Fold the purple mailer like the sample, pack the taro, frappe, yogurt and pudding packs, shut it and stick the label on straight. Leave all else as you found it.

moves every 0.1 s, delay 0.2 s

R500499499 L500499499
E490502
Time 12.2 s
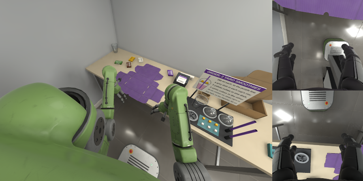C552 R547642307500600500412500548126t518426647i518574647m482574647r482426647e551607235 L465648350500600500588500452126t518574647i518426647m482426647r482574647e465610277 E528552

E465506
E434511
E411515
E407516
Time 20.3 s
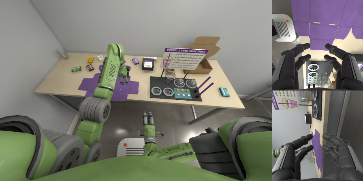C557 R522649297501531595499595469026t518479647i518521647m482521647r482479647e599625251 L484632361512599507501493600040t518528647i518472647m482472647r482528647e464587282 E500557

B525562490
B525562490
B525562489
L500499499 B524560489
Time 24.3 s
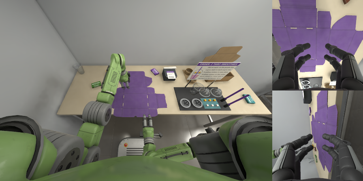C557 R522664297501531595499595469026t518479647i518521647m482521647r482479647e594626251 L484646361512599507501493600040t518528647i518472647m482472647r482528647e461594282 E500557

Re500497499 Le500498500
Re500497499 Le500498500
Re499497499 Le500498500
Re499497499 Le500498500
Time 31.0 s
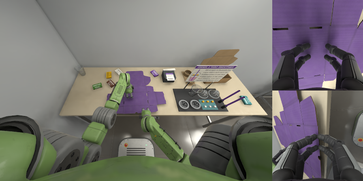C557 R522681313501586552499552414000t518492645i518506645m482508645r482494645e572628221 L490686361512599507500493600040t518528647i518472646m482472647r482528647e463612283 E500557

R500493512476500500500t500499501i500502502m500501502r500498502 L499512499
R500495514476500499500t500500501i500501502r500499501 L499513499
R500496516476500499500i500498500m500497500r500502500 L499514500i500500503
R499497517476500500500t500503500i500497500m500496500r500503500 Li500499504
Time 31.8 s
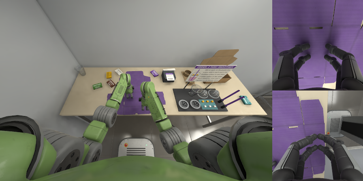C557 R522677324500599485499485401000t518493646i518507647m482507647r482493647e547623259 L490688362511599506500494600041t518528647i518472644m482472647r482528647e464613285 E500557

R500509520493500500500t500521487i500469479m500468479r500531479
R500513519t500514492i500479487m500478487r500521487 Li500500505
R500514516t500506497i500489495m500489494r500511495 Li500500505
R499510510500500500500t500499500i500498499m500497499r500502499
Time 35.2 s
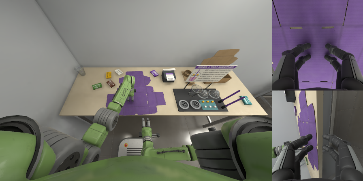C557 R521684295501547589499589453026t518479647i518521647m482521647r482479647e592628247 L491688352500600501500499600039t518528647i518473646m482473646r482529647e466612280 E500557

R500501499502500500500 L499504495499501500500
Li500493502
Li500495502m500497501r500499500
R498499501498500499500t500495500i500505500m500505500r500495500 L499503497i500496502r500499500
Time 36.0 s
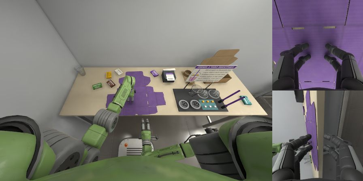C557 R520687296501534594500594466035t518474647i518525647m482525647r482475647e587631250 L491687351500600500501500600044t518528647i518468647m482472647r482528646e466612279 E500557

R495498507492499499500 L500491501i500505498m500502499
R494499508492499500500 L500492502501499499500i500505498e500495501
R493501510492498501500e499500479 L499494503501499498500i500504499e498494501
R492505512492498500500e494504478 L497496505502499497500e497497501
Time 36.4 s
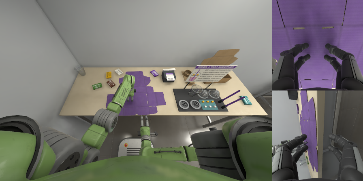C557 R518687299500546589501589454059t518463647i518537647m482537647r482463647e590629242 L491685351500600500501500600044t518528647i518468647m482471647r482528646e466611279 E500557

R491509514492499500500e487506479 L496497508503498495500e495502499
R490510515492499500500e482505482 L497496510504497494500
R490511516492499500500e479506486 L496498510504497494500
R492514513494499500500e481506491 L497499508503498495500
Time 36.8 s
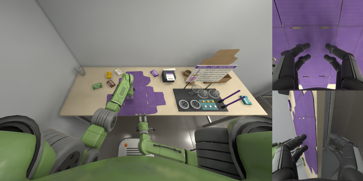C557 R515689305498557582502582443059t518462647i518538647m482538647r482462647e586630233 L490683354505600503499497600041t518528647i518472646m482472646r482528646e464610279 E500557

R495518507497499500500e488507497 L499499504502499497500e498501500
R499517497e496503500 L500499501e499501499
R502509486e507499505
R505505478499500500500t500501500i500495500m500495500r500501500
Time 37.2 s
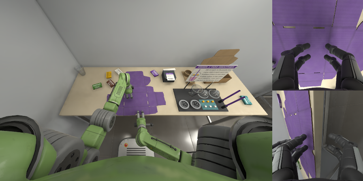C557 R512695310498564577503577436059t518462647i518538647m482538647r482462647e579633229 L490682358512599507495493600040t518528647i518472646m482472646r482528646e463610279 E500557

R505503475t500501500i500489500m500489500r500500499
R509500481502500500500t500501500i500488500m500488500
R515493494510500500500t500500499i500487500m500487500r500501500
R518488504516500500500i500487500m500487500r500500501
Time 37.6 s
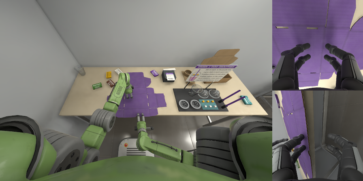C557 R513697303497564577502577436062t518456647i518534647m482534647r482456647e584631233 L490681358512599507495493600040t518528647i518472646m482472646r482528646e463611279 E500557

R516488508517500501500t500506500i500493498m500493498r500509500
R515492509516500501500t500521498i500479491m500479491r500529495
R514494510517500501500t500504501i500497500m500497500r500503500 L499500499
R510495508514500501500t500503500m500500502r500500501
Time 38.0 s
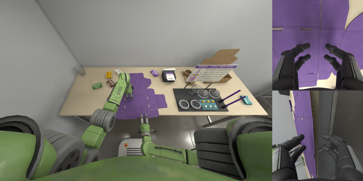C557 R519693303497550586502586450048t518456646i518521647m482521647r482456647e590630235 L490681358512599507495493600040t518528647i518472646m482472646r482528646e463611279 E500557

Rt500503501r500498502
Rt500512500r500510500
Rt500512500r500512500
Rt500512500r500512500
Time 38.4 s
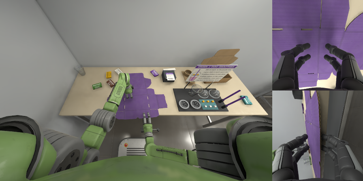C557 R524690307496531595501595469032t518467647i518515646m482515646r482467647e590630235 L490682358512599507495493600040t518528647i518472646m482472646r482528646e463611279 E500557

Rt500507498i500490496m500490496r500510497
Rt500517493i500474488m500475488r500525490
R500499498t500502500i500501500m500502500r500503500
R499498497t500504499i500497499m500497499r500505499 L499499498
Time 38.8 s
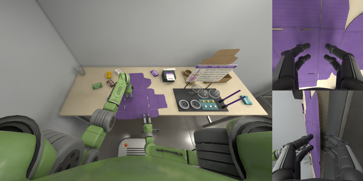C557 R524690307496531595501595469016t518482646i518515646m482514646r482481646e590630235 L490682358512599507495493600040t518528647i518472646m482472646r482528646e463611279 E500557

Rt500510496i500488494m500488494r500515494
Rt500497502i500508503m500508503r500496502
Rt500494503i500511504m500511504
Rt500493503i500513504m500513504r500492503
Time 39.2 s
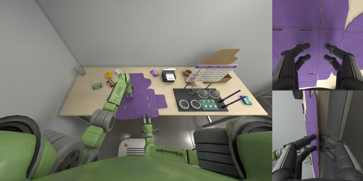C557 R524690307496531595501595469000t518490644i518506643m482506643r482490643e591630236 L489682358512599507495493600040t518528647i518472646m482472646r482528646e462611279 E500557

Rt500497502i500506502m500506502r500496502
R500500500t500501500i500499500m500499500r500500501
Rt500505498i500491497m500491497r500507498
R501500500501499500500t500501500i500498500m500498500r500502500
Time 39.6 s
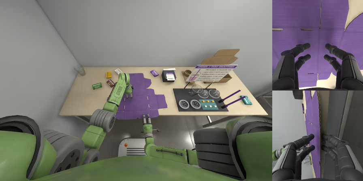C557 R524690307496531595501595469018t518483647i518517647m482517647r482483646e591630236 L489682358512599507495493600040t518528647i518472646m482472646r482528646e462611279 E500557

hold
Rt500503501i500497501m500498501r500503501
Rt500505500m500496500r500505500
Rt500506500i500494500m500495500
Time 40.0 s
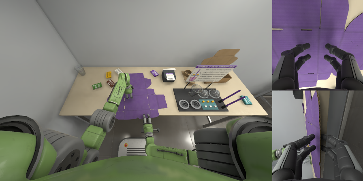C557 R524690307495530595501595470012t518485647i518513646m482514646r482486646e591630235 L489682358512599507495493600040t518528647i518472646m482472646r482528646e462611279 E500557

Rt500506500i500495500m500495500r500506500
Rt500506500i500494500m500495500r500505500
Rt500501500i500499500m500497500r500505500
Rt500512493i500482490m500483491r500516491
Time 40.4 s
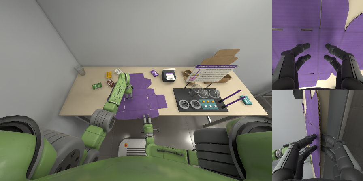C557 R524690307495530595501595470002t518491647i518509647m482510647r482491647e591630235 L489682358512599507495493600040t518528647i518472646m482472646r482528646e462611279 E500557

Rt500522486i500467478m500468479r500530480
Rt500529481i500459469m500460470r500538470
Rt500527482r500537472
Rt500526483r500536473
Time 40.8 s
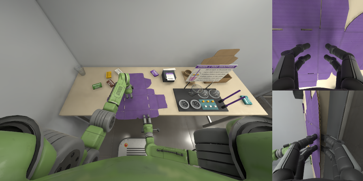C557 R524690307495530595501595470000t518494646i518507647m482508646r482494646e591630235 L489682358512599507495493600040t518528647i518472646m482472646r482528646e462611279 E500557

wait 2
R497496501494502499500 L500502502500501500500
R494493502488503499500 L501505504500502500500
R493492502486503500500 L501506505500503500500
R493492502487503500500 L501506505501503500500
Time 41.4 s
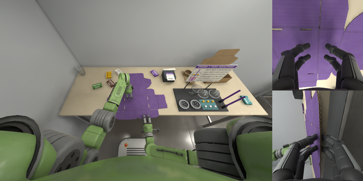C557 R524690308497533594501594467000t518495645i518507646m482507646r482495645e591630234 L490682358512599507496493600040t518528647i518472646m482472646r482528646e463611279 E500557

R495493502490502499500 L500508503501502499500
R497495501492501500500 L500510501
R499495501492501500500 L500511500500500500500
R500494502490501500500 L500513499
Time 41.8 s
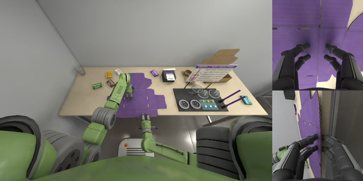C557 R521687309500550587500587450000t518495645i518507646m482508646r482495645e589629229 L490685360512599507500493600040t518528647i518472646m482472646r482528646e463612282 E500557

R500492505484501500500 L499513498
R500489507478500500500 L499512499i500501503
R500488509476500500500t500525484r500535475 Li500500504
R500488511476500500500 Li500500505
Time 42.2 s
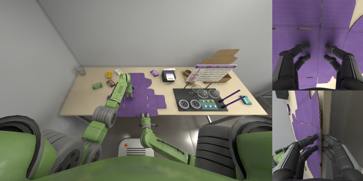C557 R521685311501563577499577437000t518495645i518507646m482508646r482495645e585628225 L490687361512599506500494600040t518528647i518472644m482472646r482528646e464612285 E500557

R499489512476500499500
R499490512476500499500 Li500500505
R499491513475500500500
R499493515475500500500 Li500499505
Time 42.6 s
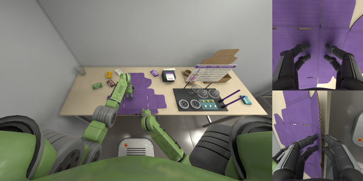C557 R521681314501586551499551414000t518495645i518507646m482508646r482495645e569628223 L490686362511599506499494600040t518528647i518472645m482472646r482528646e464612285 E500557

R499494516476500500500
R499495517476501500500
R499497518475501499500
R499498519476500499500
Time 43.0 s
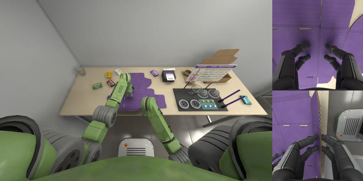C557 R521678318500598518500518402000t518495645i518507646m482508646r482495645e554628239 L490686362511599506499494600040t518528647i518472646m482472646r482528646e464611285 E500557

R499500520477500500500 Li500498503
R499502521480501500500
R499506522485501499500
R499510522491500499500
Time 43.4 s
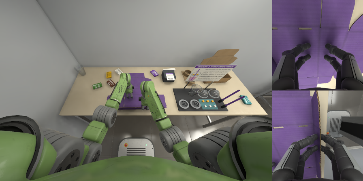C557 R521677323500599487500487401000t518495645i518507646m482508646r482495645e546621263 L490686362511599506499494600039t518528647i518473647m482472646r482528646e464611285 E500557

R500514520 Li500497503
R500517517
R500514510500500499500i500463473m500463473r500536473
R500510504r500538471
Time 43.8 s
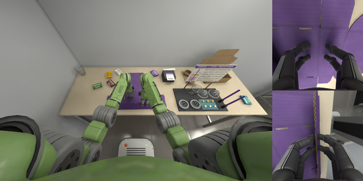C557 R521679333499595468500468405000t518494646i518506645m482506645r482494646e542616279 L490686362511599506500494600040t518528647i518473647m482472646r482528646e464611285 E500557

Rt500529481m500464474r500539470
hold
R500506500 Li500496503
R500499493504500499500
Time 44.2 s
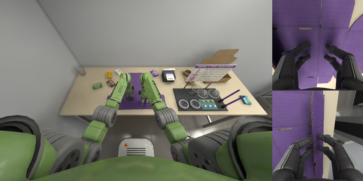C557 R521680335499594466500466406000t518492647i518506645m482506645r482493647e542616283 L490686362511599506500494600039t518528647i518473647m482472646r482528646e464611286 E500557

R500493485507499499500 Li500496503
R500493480511499499500 Li500496503
R500495480515499499500 L499512497
R500498483516500499500m500463474r500537472 L498505497
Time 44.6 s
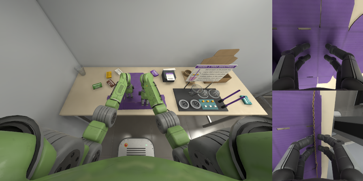C557 R521678331499595470500470405000t518494646i518506645m482506645r482494646e543617276 L490686362511599506500494600041t518528647i518471647m482472646r482528646e464611285 E500557

R500501487514500499500 L495495496
R500502491509500500500 L486482490502499500500i500496502
R500502494504500500500 L478470483502499503500i500499500
Rt500526483i500462472m500463473r500536474 L472466475501499505500i500502498
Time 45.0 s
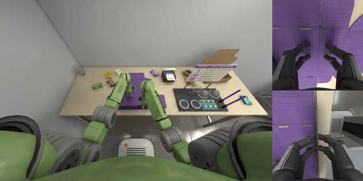C557 R521676324500600493501493400000t518494646i518506645m482506645r482494646e547623257 L489685360511599506500494600042t518528647i518470649m482472646r482528646e463611283 E500557

R500502497500500499500 L470467471500500506500i500503498
L469469470499500506500i500502498
L469473469499500505500
R500502499 L470484462499500504500
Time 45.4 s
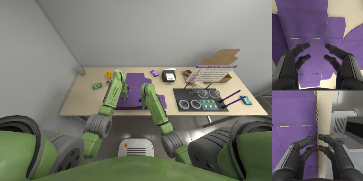C557 R521676323500600497500497400000t518494646i518506645m482506645r482494646e548624253 L478672351505600508499492600041t518528647i518471648m482472646r482528646e459609270 E500557

L471495456
L472500453
L473501456
L484501472
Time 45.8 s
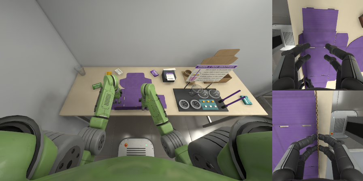C557 R521676323500600497500497400000t518494645i518506645m482506645r482494646e548624254 L465664335500600508499492600040t518528647i518472647m482472646r482528646e455607254 E500557

Rt500526484i500461471m500462472 L495500490
hold
hold
hold
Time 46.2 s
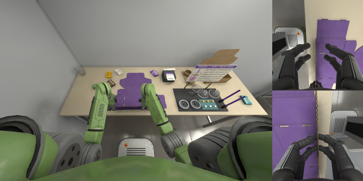C557 R521676324500600497500497400000t518494645i518506645m482506645r482494646e548624254 L458664324500600508499492600040t518528647i518472647m482472646r482528646e453608242 E500557

L500500499
hold
L500501499
hold
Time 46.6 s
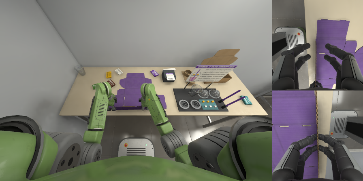C557 R521676323500600497500497400000t518494646i518506645m482506645r482494646e548624254 L458665323500600507499493600040t518528647i518472647m482472646r482528646e453608242 E500557

hold
hold
R500504498501500500500m500462471r500535475e500499500 L501509501e500510502
R500506498 L502519503
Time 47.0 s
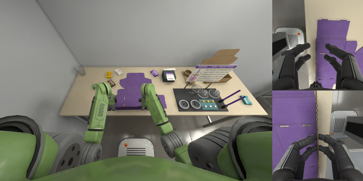C557 R521676323500600497500497400000t518494646i518506645m482506645r482494646e548624254 L458665323500600507499493600040t518528647i518472647m482472646r482528646e453608242 E500557

L501523504
L500522508
L500516520499500500500
L503508531496500499500
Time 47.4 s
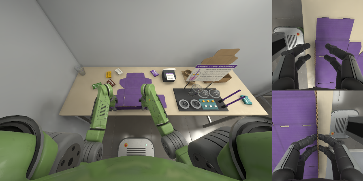C557 R521676324499600499500499400000t519494646i518506645m482506645r482494646e548623254 L458672325500600507499493600040t518528647i518472647m482472646r482528646e453612244 E500557

L511502534494500500500
L521501529494500500500
R501506498 L529501519494500500500m500502500
L533501509494500500500m500502500
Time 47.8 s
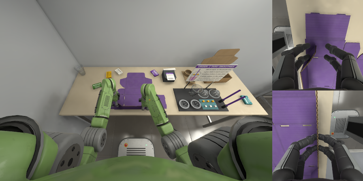C557 R521676324500600499500499400000t519494645i518506645m482506645r482494646e549623253 L462676337500600500500500600040t518528647i518472647m482470647r482528646e455613259 E500557

L533501499495499500500m500502500
L529500492495499499500m500503500
L517500491
Rt500525485i500461470r500535476 L505497497501500500500t500502500i500498500m500497500r500503500
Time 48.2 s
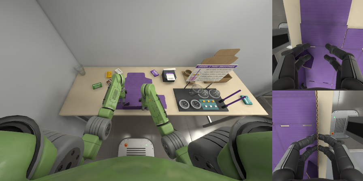C557 R521676324500600498500498400000t519494645i518506645m482506645r482494646e549623253 L474676340499600492499508600040t518528647i518472647m482472647r482528646e459612270 E500557

L499482504508500500500t500508500i500492500m500489500r500509500
L496467509514499500500t500509500i500491500m500486500r500509500
R502504498500499501500 L493466512513492499500i500493500m500487500
R503502498500499502500 L491472516508484497500
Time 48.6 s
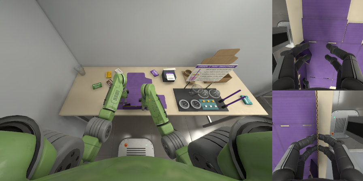C557 R521676323499600498500498400000t519494645i518506645m482506645r482494646e548623253 L478673339500600494499506600045t518531647i518470647m482472646r482530646e459612268 E500557

R504499499499500504500 L489480522500474495500m500499500
R505495499499500506500 L488487526494467493500m500502500
R505492500500500507500i500460469 L487490526492464492500m500503500
R505491500500500507500 L486491525492464492500
